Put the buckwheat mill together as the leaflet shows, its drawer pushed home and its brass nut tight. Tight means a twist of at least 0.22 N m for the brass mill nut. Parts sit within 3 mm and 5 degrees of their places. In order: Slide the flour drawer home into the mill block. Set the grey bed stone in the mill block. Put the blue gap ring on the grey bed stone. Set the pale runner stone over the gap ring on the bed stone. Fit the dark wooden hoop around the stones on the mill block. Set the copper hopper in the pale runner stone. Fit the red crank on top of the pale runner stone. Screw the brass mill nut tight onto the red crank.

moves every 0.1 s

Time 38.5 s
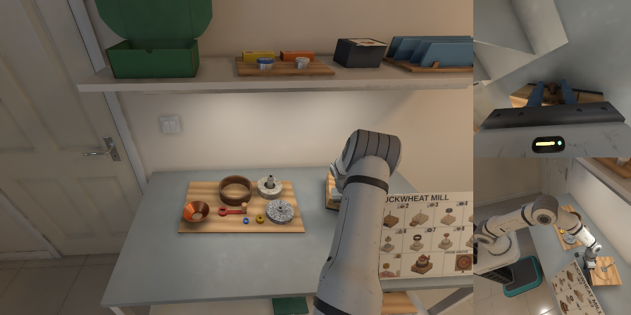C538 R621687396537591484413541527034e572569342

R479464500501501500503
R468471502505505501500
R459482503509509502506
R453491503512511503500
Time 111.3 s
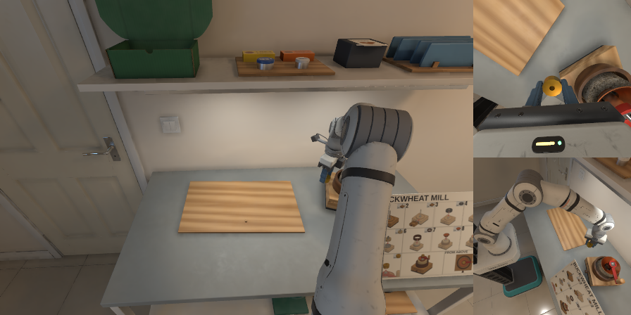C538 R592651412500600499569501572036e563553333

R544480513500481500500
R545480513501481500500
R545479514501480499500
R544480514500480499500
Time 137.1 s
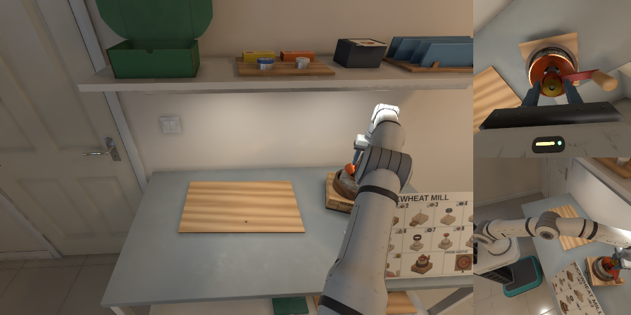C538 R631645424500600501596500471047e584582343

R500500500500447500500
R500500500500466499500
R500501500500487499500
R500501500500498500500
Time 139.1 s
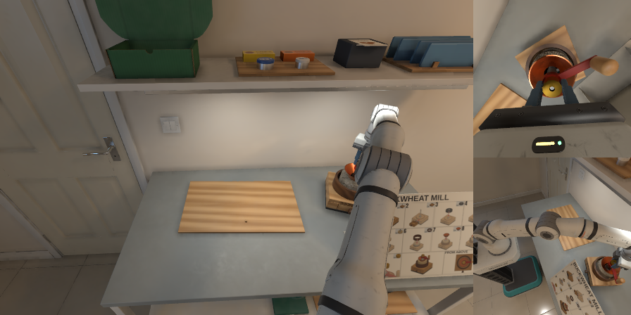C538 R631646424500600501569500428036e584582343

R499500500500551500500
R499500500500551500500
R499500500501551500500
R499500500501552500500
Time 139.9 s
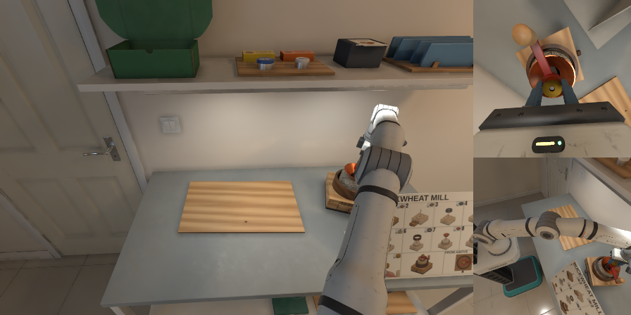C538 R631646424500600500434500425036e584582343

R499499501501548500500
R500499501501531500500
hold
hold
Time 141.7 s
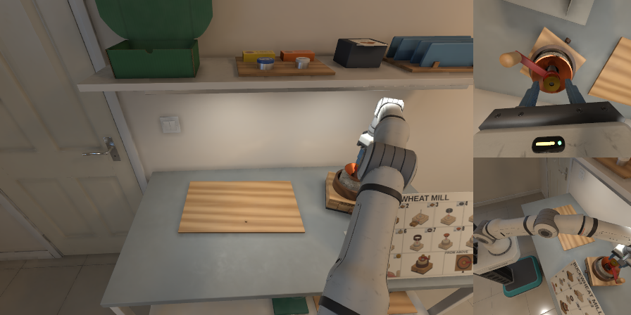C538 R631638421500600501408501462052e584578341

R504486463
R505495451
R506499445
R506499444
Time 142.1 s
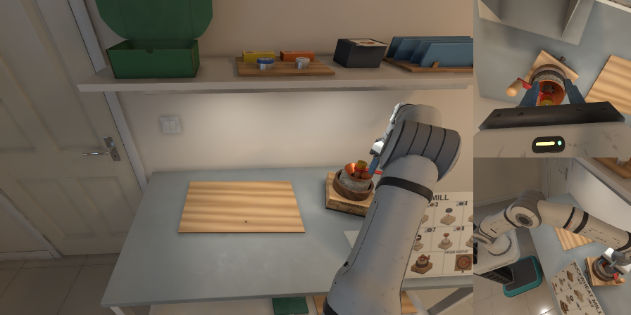C538 R633636402500600501408501462052e582558328

R506500445
R505500448
R503499467
R501499488
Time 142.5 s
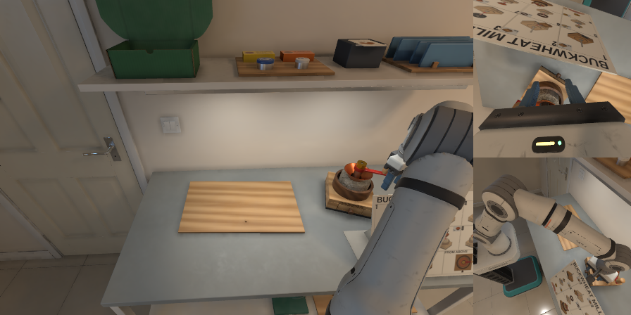C538 R635635385500600501408501462052e580545316

R500501500
hold
hold
hold
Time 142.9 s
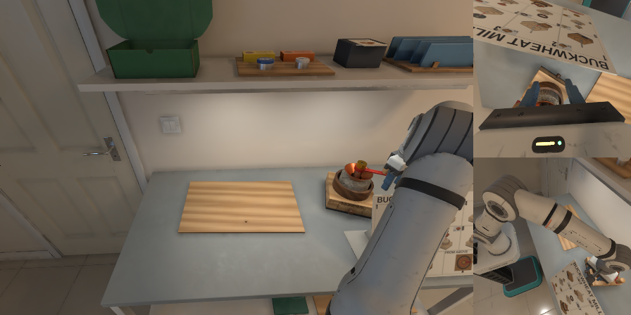C538 R635636385500600501408501462052e580545316

hold
hold
hold
hold
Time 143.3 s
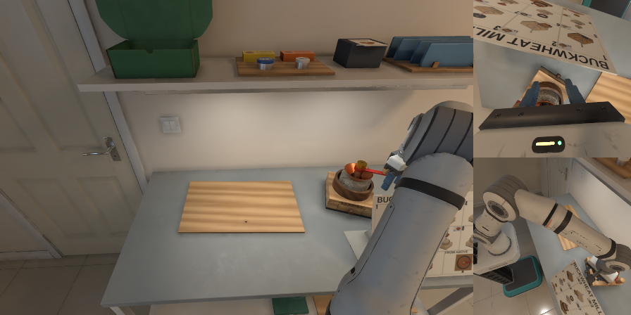C538 R635636385500600501408501462052e580545316

hold
hold
hold
hold
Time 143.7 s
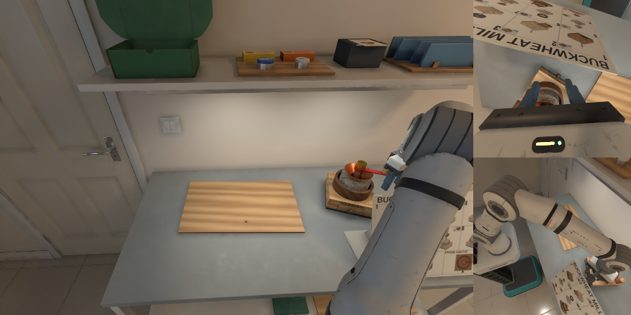C538 R635636385500600501408501462052e580545316

done
